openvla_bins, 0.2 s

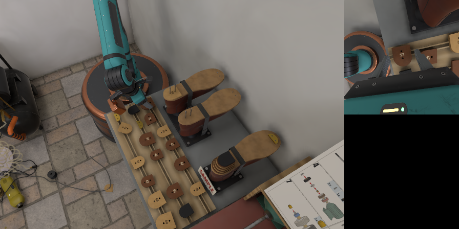R -117 -66 1074, 37 31 88, 45 77 -46, 68. Camera 1707, 0 -50 -86

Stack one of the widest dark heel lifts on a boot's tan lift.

128 135 138 130 130 131 157
